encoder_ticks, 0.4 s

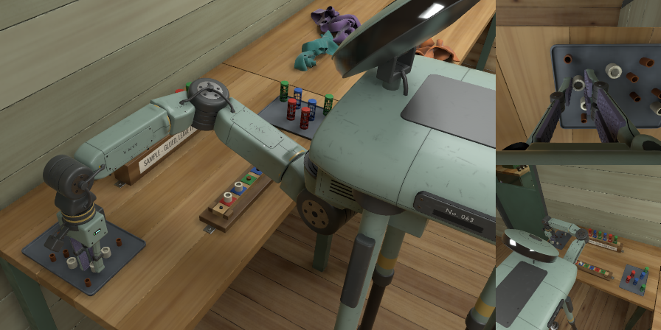R joints 11 106 -88 98 -74 90 -3, 626 324 36, 0 0 -100, 100 0 0, 18. Torso joints 554. Base. Camera -26 730 882, 41 -65 -63, -84 -54 1
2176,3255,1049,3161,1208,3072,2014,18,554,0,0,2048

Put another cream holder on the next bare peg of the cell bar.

2278,3288,1114,3246,1255,3099,2013,13,554,0,0,2048
